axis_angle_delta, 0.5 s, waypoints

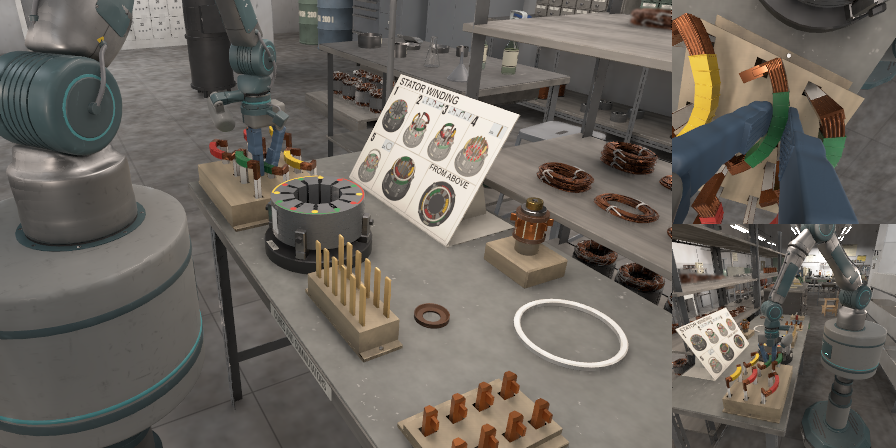R 503 168 109, 1 0 -100, -98 21 -1, 14. Base. Camera -228 -739 567, 65 60 -46, 68 -73 0

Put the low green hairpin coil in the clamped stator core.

position: -0.6 -1.3 9.6; rotation: -0.01 0.01 1.00 2.7; gripper: 0.0
base: 0.0 0.0 0.0
